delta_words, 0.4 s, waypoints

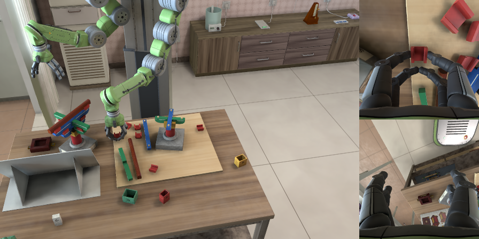R -686 922 1471, 0 100 0, 99 0 -15, 126, tips 18 -74 147, 18 74 147, -18 74 147, -18 -74 147. L -312 1127 1217, 0 100 0, 98 0 19, 26, tips 19 21 146, 18 -22 146, -18 -6 141, -18 6 141. Base. Camera 1937, 0 64 77, 100 0 0

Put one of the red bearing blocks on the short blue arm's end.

R right 1 tipaway 0i500500500m500500500 L right 10 up 20 near 5 tipaway 0 close 13t500497499i500505499m500490504r500510504 B500500500
